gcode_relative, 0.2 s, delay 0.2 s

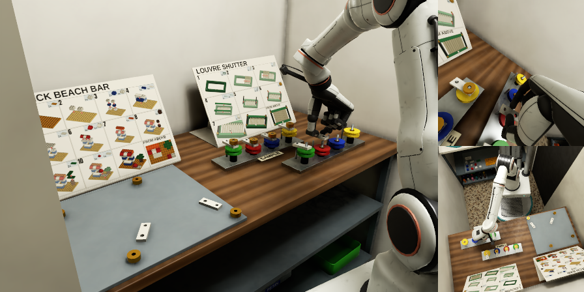R 612 -285 896, -1 12 -99, 13 -98 -12, 6, tips 25 47 155, 25 84 157, 9 64 89, -15 61 79, -32 59 72. Base. Camera -155 471 1330, 81 -41 -41, -45 -89 -1

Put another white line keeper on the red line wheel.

G91 G1 X0.5 Y0.2 Z-3.1 A0.4 B-1.0 C0.5 S0.0
